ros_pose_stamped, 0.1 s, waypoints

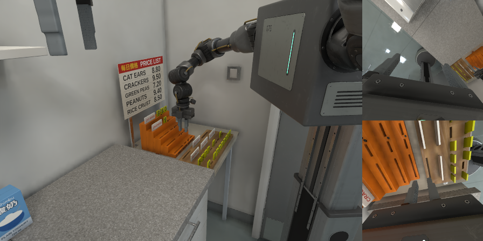R 373 -434 963, 1 0 -100, -87 49 -1, 24. L 563 220 1422, 0 0 -100, 0 -100 0, 110. Base. Camera 405 584 1435, -2 -92 -38, -100 3 -2
right_pose: {position: {x: 0.3730, y: -0.4344, z: 0.9626}, orientation: {x: -0.507, y: 0.862, z: -0.002, w: 0.002}}
right_gripper: {position: 0.0238}
left_pose: {position: {x: 0.5630, y: 0.2196, z: 1.4224}, orientation: {x: -1.000, y: 0.000, z: 0.000, w: 0.000}}
left_gripper: {position: 0.1100}
base: {forward: 0.0000, left: 0.0000, turn_left: 0.000}

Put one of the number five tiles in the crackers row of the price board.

right_pose: {position: {x: 0.3065, y: -0.3223, z: 0.9026}, orientation: {x: -0.510, y: 0.860, z: 0.000, w: 0.002}}
left_pose: {position: {x: 0.5633, y: 0.2201, z: 1.4223}, orientation: {x: -1.000, y: -0.001, z: 0.000, w: 0.000}}
